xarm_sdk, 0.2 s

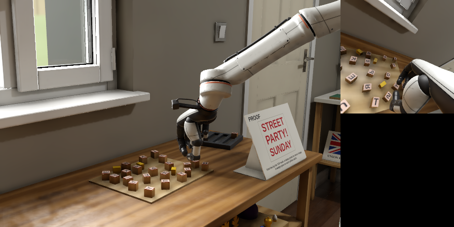R 644 35 807, 1 0 -100, 70 -72 1, 9, tips 24 45 155, 25 89 157, 9 61 105, -14 57 94, -30 56 84. Base. Camera 178 1162 1218, 42 -88 -21, -90 -43 1
arm.set_servo_cartesian([643.9, 35.1, 807.4, 179.3, -0.3, 44.2])
arm.set_gripper_position(58)
arm.move_thumb(24.1, 44.5, 155.1)
arm.move_index(25.1, 88.9, 157.0)
arm.move_middle(9.2, 61.4, 104.9)
arm.move_ring(-13.9, 57.3, 93.7)
arm.move_little(-30.2, 56.0, 84.2)
base.move(0.0, 0.0, 0.0)

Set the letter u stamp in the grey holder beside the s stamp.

arm.set_servo_cartesian([646.9, 96.3, 805.1, 179.8, -0.1, 38.9])
arm.set_gripper_position(56)
arm.move_thumb(24.2, 44.6, 155.1)
arm.move_index(25.1, 88.3, 156.9)
arm.move_middle(9.1, 61.5, 105.2)
arm.move_ring(-14.0, 57.3, 92.8)
arm.move_little(-29.8, 56.0, 84.4)
base.move(0.0, -0.1, 0.0)
